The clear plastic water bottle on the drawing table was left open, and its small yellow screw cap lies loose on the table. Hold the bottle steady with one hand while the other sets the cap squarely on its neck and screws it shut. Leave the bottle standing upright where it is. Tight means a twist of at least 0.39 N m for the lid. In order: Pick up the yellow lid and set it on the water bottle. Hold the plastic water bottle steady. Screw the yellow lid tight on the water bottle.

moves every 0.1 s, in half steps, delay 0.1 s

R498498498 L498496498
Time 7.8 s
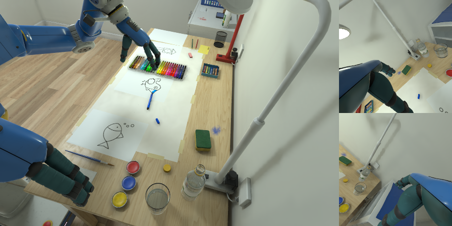C548 R462565275500600500596500473096t515488623i523605624m506606625e406541208 L480589386500600500404500527096t515512623i521394624m504394625e413596435

hold
Ri501500500
Ri502500500m501500500
Rm502500500
Rm502500500
hold
Ri501500500
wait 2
B500500505
B499500517
B499500534
B499500549
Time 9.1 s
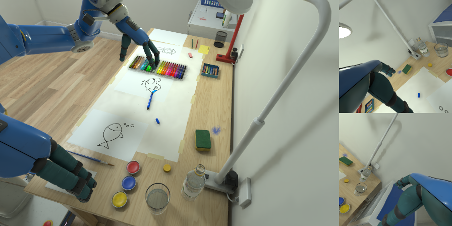C548 R463565278500600500597500475096t515488623i524605624m506606625e408541210 L479589389500600500403500525096t515512623i521394624m504394625e410596436

B498500560
B498501567
B498501569
R496496499 B498500566
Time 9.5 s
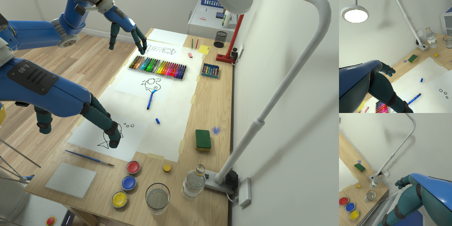C548 R468565302500600500600500494096t515488623i524605624m506606625e430541227 L462589415500600500400500506096t515512623i521394624m504394625e383596448

B498500559
B498500546
B499500530
B500500514
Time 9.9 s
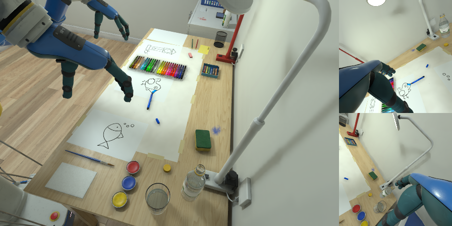C548 R468565323500600499599500510096t515488623i524605624m506606625e441541240 L445589433500600499401500490096t515512623i521394624m504394625e364596453

hold
hold
hold
hold
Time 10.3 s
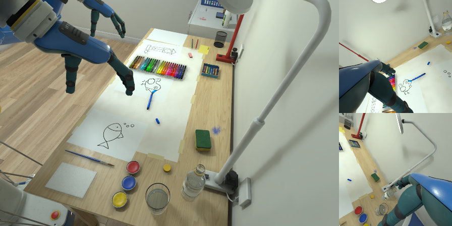C548 R468565324500600500599500512096t515488623i524605624m506606625e442541241 L444589434500600500401500488096t515512623i521394624m504394625e363596453

hold
R515522501t500511501i500485501m500488500 L516506480493496495500t500496501i500505501m500505500e493488506
R535548503500498500500 L535516460484492493500e502494502
R550570504t500514501i500487500m500488500 L548526445478488490500i500507501m500505500
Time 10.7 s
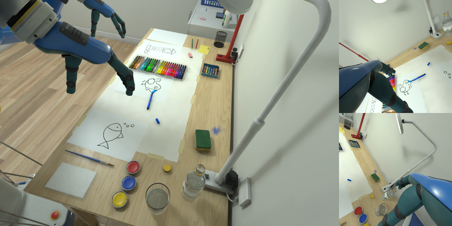C548 R470568325500600500599500512090t515493624i524597626m506600625e442544241 L446590431502600496401501487096t515510624i521397625m504396625e363595454

R556580505500496500500t500512500i500490500m500488500 L559530437475486489500t500495500m500505500
R558586505t500512500i500488500m500488500 L562532432473486487500t500492502i500504501m500502500
R556586507502496498500t500512500i500488500m500488500 L562532432473486485500t500497500i500501500m500503500
R554588505502496498500t500511500i500496500m500489500 L560532433473484485500t500492501i500505500m500503500
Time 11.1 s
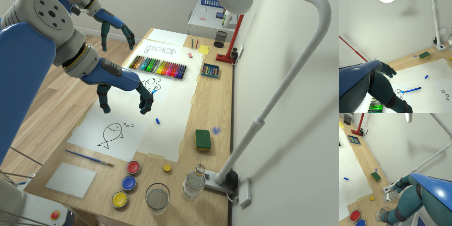C548 R481583326499600499599501514064t515507624i524584626m506587625e444552241 L458596420509598481403505478088t515505625i521403626m504401625e369601450

R552588506t500503500i500496500m500495500 L560532433473484485500t500502499i500498499m500501500
R550590506502498500500t500502500i500498500m500496500 L559534431471486488500t500495500i500503500m500503500
R548592507502496498500 L561534430473486487500t500504499i500497500m500499500
R546594505t500508499i499495499m500495499 L561534430473484485500
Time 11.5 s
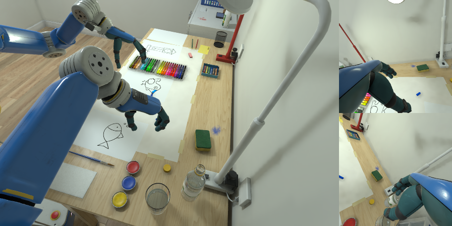C548 R493603328499600500599501516048t515515625i524577626m506578625e445562243 L471603405521590463406508466083t515501625i521404626m504403625e376611442

R546594503t500503500i500498500m500498500 L559534431473484485500m500499500
R542592504502498500500t500508499i500496500m500496499 L560532433473486485500
R538594505t500498500i500503500m500502500 L560534433473486487500
R533596503500498498500e499556527 L559536431473484487500
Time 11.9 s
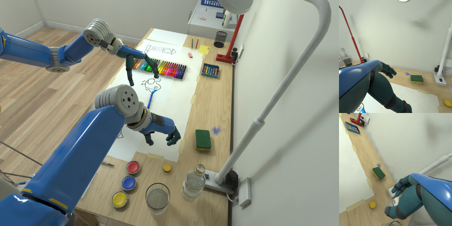C548 R503624329500600500598500518039t515520624i524574625m506574625e446572247 L486611390535579449412509454086t515504624i521403626m504403625e382623429

R529596504500498498500i500503500e498556529 L559536431473484487500
R523590503e495550526 L560534433473484485500
R516582501502498498500e495546524 L558532433475486487500
R510568500 L551530439477486488500
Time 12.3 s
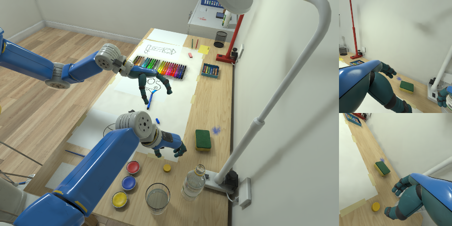C548 R510645330500600499598500519043t515518624i524576625m506576625e446583252 L500618375548563439418506443086t515504624i521403626m504403625e387632413

R506556499 L544526446479488488500
R502546500 L538524456482490489500
R498534500 L533520463484490493500e512506457
R498518500 L526514468487492495500e514498481
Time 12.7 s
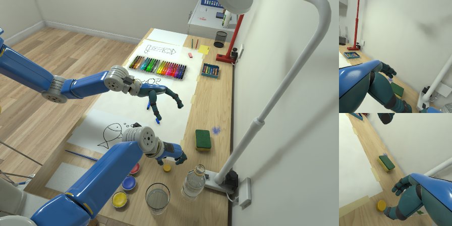C548 R511658331500600500598500520044t515518624i524576625m506576625e444590255 L510624364557549434424503435086t515504624i521403626m504403625e390637398

L520510476491494496500e513494495
L510506488495496497500e508496500
Le504498501
hold
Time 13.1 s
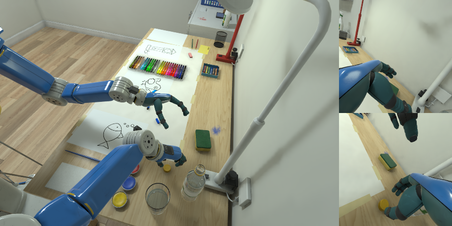C548 R512661331500600500598500520044t515518624i524576625m506576625e444591256 L516627358562542434427500432086t515504624i521403626m504403625e392636395

hold
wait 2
R496494501 L496494501
L496492501
R498494498 L496494501
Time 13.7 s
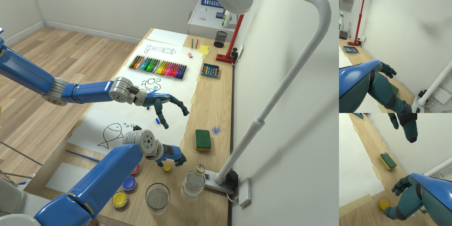C548 R511661331501600500598500520044t515518624i524576625m506576625e444591256 L515627359562542434427500432086t515504624i521403626m504403625e392636396

hold
hold
R498514500t500501500
R496532501500500502500t500505500i500498500m500499500
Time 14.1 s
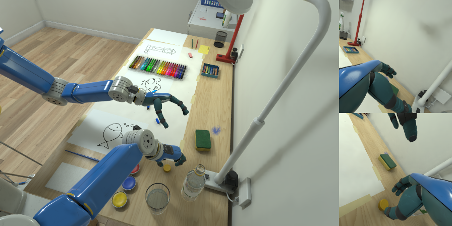C548 R511660331501600500598499520044t515518624i524576625m506576625e444591256 L515626359562542434427500432086t515504624i521403626m504403625e392636396

R495540503t500501500i501500500m500501500
R496534501i500499500m500499500
R496528501
R498520500
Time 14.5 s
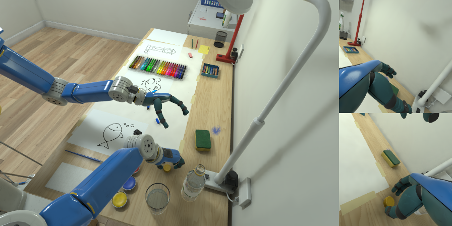C548 R511668331499600500598501520041t515520624i524576625m506576625e443594258 L515626359562542434427500432086t515504624i521403626m504403625e392636396

R498510500
hold
hold
Ri500501500
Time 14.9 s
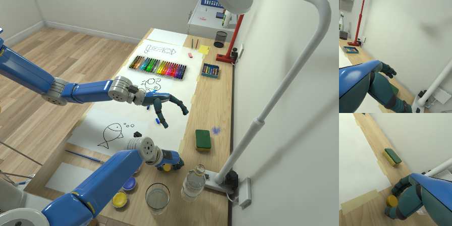C548 R511670331500600500598500520041t515519624i524574625m506575625e443596259 L515626359562542434427500432086t515504624i521403626m504403625e392636396

Rt500504500i500496500m500496500
R496500499
R494498499m500496500
R496496499t500504500i500496500m500496500
Rt500504500i500496500m500496500
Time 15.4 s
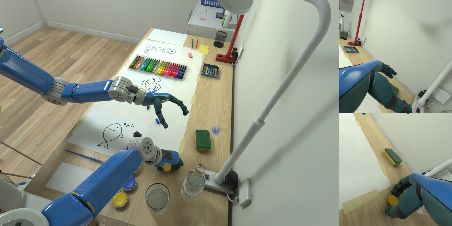C548 R510670331500600500598500520035t515521624i524571625m506571625e443596259 L515626359562542434427500432086t515504624i521403626m504403625e392636396

Ri500496500m500496500
R498496498500498500500t500504500i500496500m500496500
Rt500504500i500496500m500496500
Rt500499500i500496500m500501500
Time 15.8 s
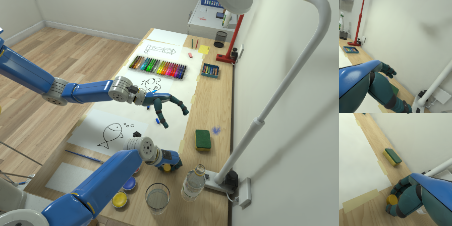C548 R510670331499600500598500520028t515524624i524567625m506567625e443596259 L515626359562542434427500432086t515504624i521403626m504403625e392636396

R498498500t500501500i500500499m500499500
Rt500506499i500499500m500498499
Rt501508498m500497499
R498494500t501506499
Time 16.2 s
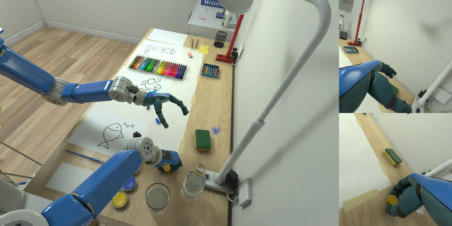C548 R510670331499600500598500521027t515524625i524566625m506567625e443596259 L515626359562542434427500432086t515504624i521403626m504403625e392636396

R500480498i500498499
R500460498i499497499m500497499
R501434496
R505416493500502500500t500505499
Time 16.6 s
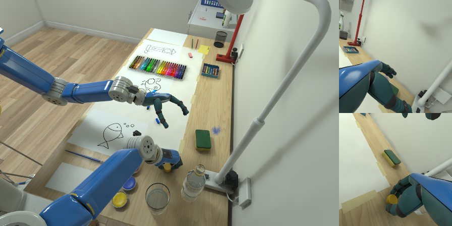C548 R510667331499600500598500521026t515526624i524566625m506567625e443594257 L515627359562542434427500432086t515504624i521403626m504403625e392636396

R510404488500506500500
R513400483500508500500e509456482
R516396478500508500500e507458482
R520398476500510500500 L499498494
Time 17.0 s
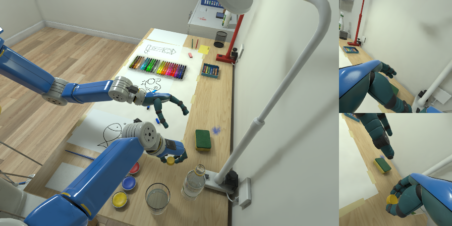C548 R513648329500600501599500517026t515526624i523566625m506567625e446584253 L515626359562542434427500432086t515504624i521403626m504403625e392636396

R523398473500512500500 L496500472e506496501
R525402471498512500500 L496504448e511496494
R526404466498514500500 L496508427e518494488
R529408463500516500500 L497512413e524488489
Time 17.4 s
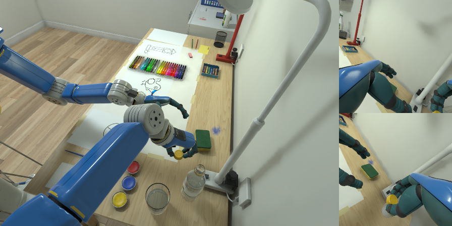C548 R518627323500600500600500509026t515526624i523566625m506567625e447574250 L515627353562542434427500432086t515504624i521403626m504403625e393636395

R531422461500520500500 L500514408e533480491
R534440458500522500500 L505516411e541476490
R534472458500524500500 L508518421498502500500e542474487
R533500461500524500500 L513518432e542472485
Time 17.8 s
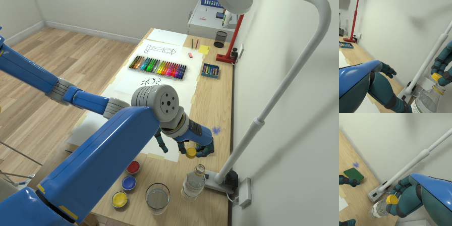C548 R525611315500600500600500495026t515526624i523566625m506567625e447566250 L515631334562542434427500432086t515504624i521403626m504403625e399633392

R525516471498520500500 L515518444e537474482
R516518480498514500500 L516516456e527482474
R506510491 L514512467e518488470
R500502498500502498500 L511510475e513492473
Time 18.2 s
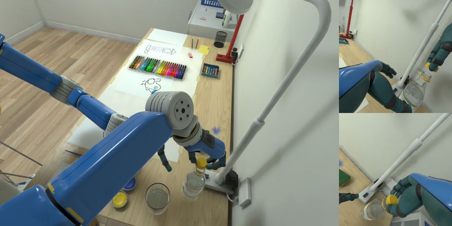C548 R531613308499600500598501481026t515526624i523566625m506567625e448566252 L519635322561542433427500432086t515504624i521403626m504403625e406628388

L505504487
hold
L498496502
hold
hold
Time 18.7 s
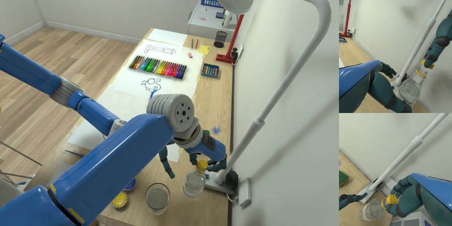C548 R531614308500600500598500480026t515526624i523566625m506567625e448567252 L521637318561542433426499432086t515504624i521403626m504403625e408627385

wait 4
L515508485t500494500i500504500m500505500
R496496501 L530518467502498500500
L535522460t500494500m500505500
L532520465t500495500i500503500m500505500
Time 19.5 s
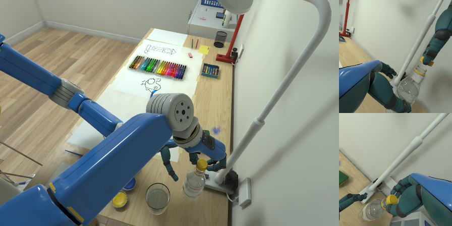C548 R531613308500600500598500480026t515526624i523566625m506567625e448567252 L524639315562542433427500432078t515499624i521406626m504406625e410625380

L525516471t500494500i500503500m500505500
L516510478i500503500m500505500
L506504491t500495500i500503500m500505500
Lt500495500i500503500m500505500
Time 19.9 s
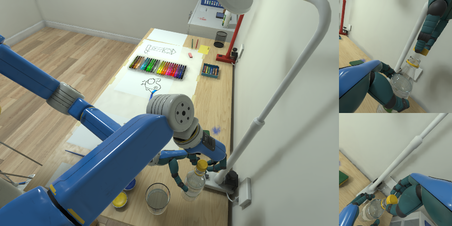C548 R531613308500600500598500480026t515526624i523566625m506567625e448566252 L531644308562542434427500432067t516493624i521409626m504413625e414621370

L498496500t500495500i500503500m500505500
Lt500501500i500503500m500505500
Lt500501500i500503500m499500500
Li500503500
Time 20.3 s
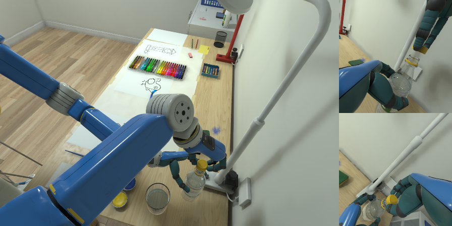C548 R531613308500600500598500480026t515526624i523566625m506567625e448566252 L531644308562543434427500432061t515491624i521413626m504416625e414621370

Li500504500m500499500
Rt499505499
Li500504500
Lt500493500m500502500
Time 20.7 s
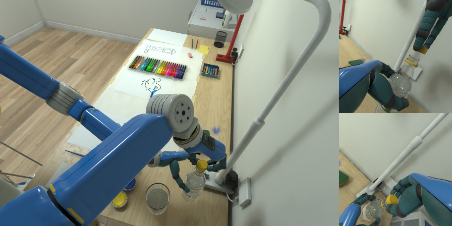C548 R531613308500600500598500480026t515526624i523566625m506567625e448567252 L531644308562543434427500432061t515492624i521416626m504415625e414621370

Lt501480498i500511499m500507499
Lt502467494i500519497m500511498
Lt502466493i499522497m500512498
R498502502 Lt502465492i499524495m500514497
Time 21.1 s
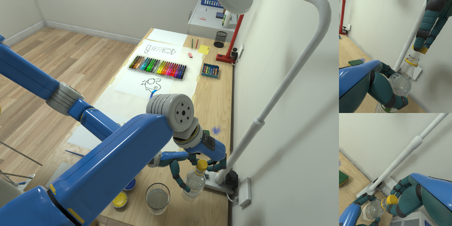C548 R531613308500600500598500480025t514526624i523565625m506567625e448567252 L531644308562543434427500432056t515488624i521418626m504417625e414621370

R497510505t500506499m500497499 Lm501515497
R497512505
R498508502 Lm501513498
R498504500
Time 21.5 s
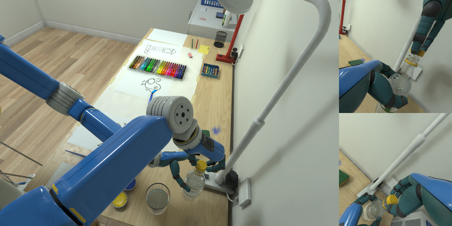C548 R531616308500600500598500480025t514526624i523565625m506567625e448568252 L531644308562543434427500432053t515487624i521420625m504419625e414620370

R496506501t501506499
R496506501m500496499
R496506501
R498504502
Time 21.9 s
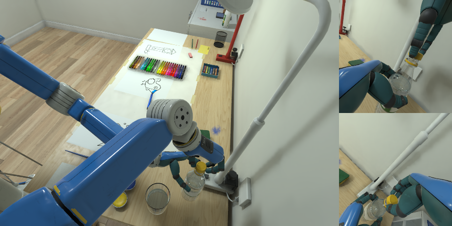C548 R531617308500600500598500480025t515526624i523565625m506567625e448568252 L531644308562543434427500432053t515487624i521420625m504419625e414620370

R498502502
R496502501
R496502501
hold
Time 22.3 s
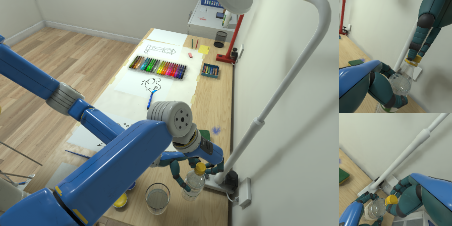C548 R531619308500600500598500480025t515526624i523565625m506566625e448569252 L531644308562543434427500432053t515487624i521420625m504419625e414620370

hold
R498500502500516500500t500508498i500497499
R498500502500534500500
R498500502500560500500t501508498
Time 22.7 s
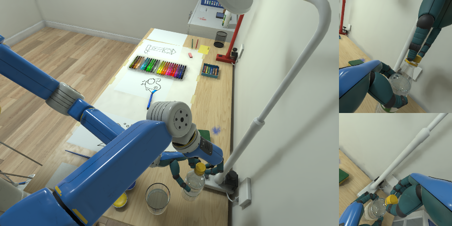C548 R531619308500600500596500472025t514526624i524565625m506566625e448569255 L531644308562543434427500432053t515487624i521420625m504419625e414620370

R498500500500580500500
R498500502500584500500
R498500502498582500500
R496500501498560500500
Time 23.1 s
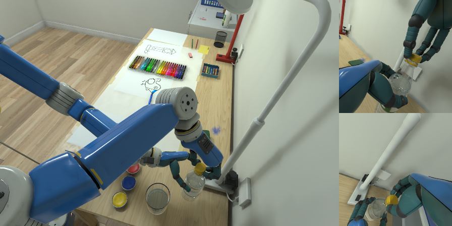C548 R532619308500600501568501427025t514526624i524564625m506566625e449568275 L531644308562543434427500432053t515487624i521420625m504418625e414620370

R494498501498528500500
hold
Rt503508499m500496499
L498496500
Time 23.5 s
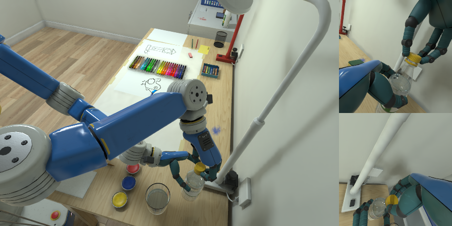C548 R531619308499600500552500415025t514526624i524565625m506567625e449567281 L531644308562543434427500432053t515487624i521420625m504419625e414620370

Rt501504500i500499500m500498500
Rt499500500i500501500m500501500
Rt499498500i500502500m500502500
R496500499t500496500i500504500m500505500
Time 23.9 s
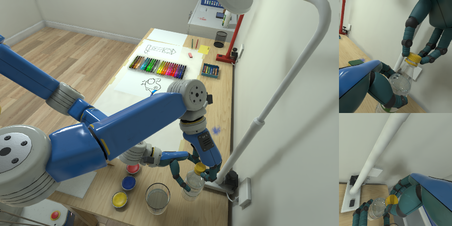C548 R531619308499600500552500415026t514525625i524565625m506567625e449567281 L531644308562543434427500432053t515487624i521420625m504419625e414620370

R496500499500478500500t500496500i500504500
R496496499500446500500i500504500
R496494499502424500500t501499500i500503500m500502500
R496496499502410500500i500503500e495510393
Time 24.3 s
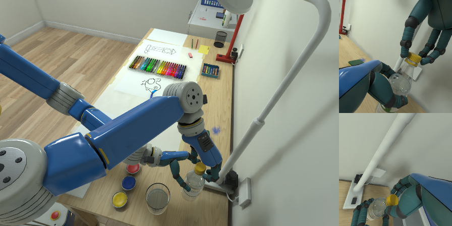C548 R531620308499600500567500426034t514521624i524570625m506572625e450568272 L531644308562542434427500432053t515487624i521420625m504419625e414620370

R498496500502400500500
R498496500502394500500
R496494501502394500500
R496496501502400500500
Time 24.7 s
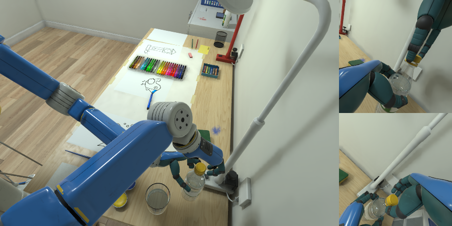C548 R531620308499600500599501487036t514521624i524572625m506573625e448569251 L531644308562543434427500432053t515487624i521420625m504419625e414620370

R498496502502408500500e493504477
R500494502502432498500
R500492502502468498500
hold
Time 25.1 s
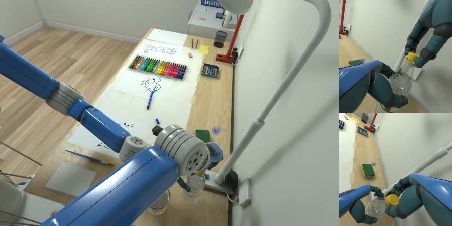C548 R531620308500600500587500549036t514521624i524573625m506573625e445570243 L531644308562543434427500432053t515487624i521420625m504419625e414620370

hold
Rt501502500m500499500
R498498502t501506500i500496501m500495500
hold
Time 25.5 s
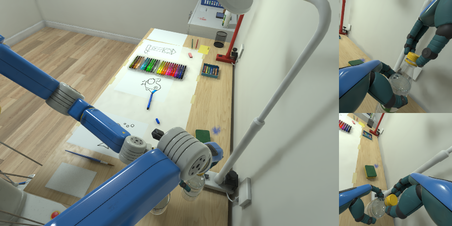C548 R531619308500600500585500552036t515521624i524573625m506573625e445570243 L531644308562543434427500432053t515487624i521420625m504419625e414620370

Rt500501500i500496500m500495500
Rt500499500i500494500m500495500
Ri500494500m500495500
R498498500500502500500i500494500m500495500 Lt503465491i500522496m500513497
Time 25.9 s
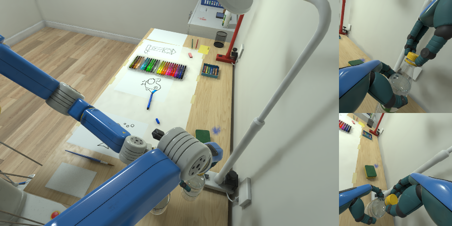C548 R531619308500600500586500552029t515523625i524568626m506567625e445570243 L531644308562543434427500432053t515487624i521420625m504419625e414620370

R496498501500506500500i500493500m500500499
R496498501498514500500t501508499i499497499m500498499
R496498501498540500500t501514497i499496498m500495498
R496498503500568500500t501517496i498495497m500493498
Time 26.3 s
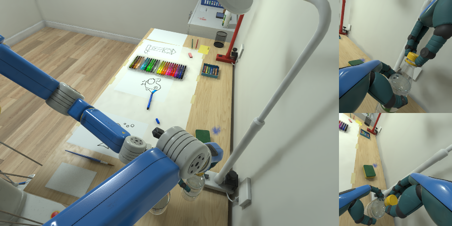C548 R531620308500600500590501544026t515523625i524563626m506565625e446569244 L531644308562543434427500432053t515487624i522420625m504419625e414620370

R496498503500580500500t502512497m500494498
R498496502500582500500t502512497i499493498
R498496502498582500500t503513497i499492498m500492497
R498496502498584500500t503515496
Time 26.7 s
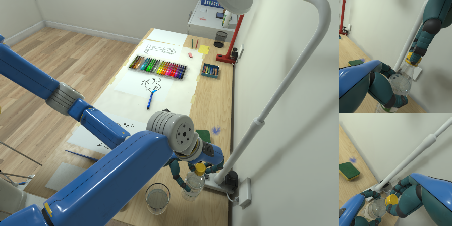C548 R531620308499600500600501496024t514525624i524564625m506565625e447567249 L531644308562543434427500432053t515487624i522420625m504419625e414620370

R496496503500584498500
R495496503500582498500
R496496503498580500500m499492497
R496496503498576500500
